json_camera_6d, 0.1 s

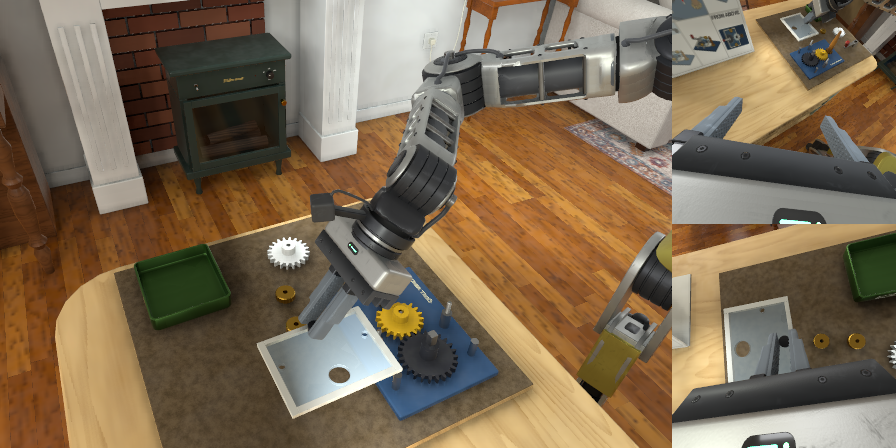R -24 116 645, -56 78 27, -49 -58 65, 15. L 439 119 425, -75 38 53, 25 -58 77, 110. Base. Camera 601, 4 -77 -64
{"right": {"position": [-0.024, 0.116, 0.645], "rotation": [-0.669, -0.230, -0.707, -0.491, -0.577, 0.653], "gripper": 0.015}, "left": {"position": [0.439, 0.119, 0.425], "rotation": [-0.607, -0.718, -0.342, 0.252, -0.582, 0.773], "gripper": 0.110}, "base": [0.000, 0.000, 0.000]}

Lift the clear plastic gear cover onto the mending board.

{"right": {"position": [-0.053, 0.151, 0.654], "rotation": [-0.664, -0.236, -0.710, -0.491, -0.578, 0.652], "gripper": 0.000}, "left": {"position": [0.439, 0.119, 0.425], "rotation": [-0.606, -0.718, -0.343, 0.253, -0.582, 0.773], "gripper": 0.110}, "base": [0.000, 0.000, 0.000]}
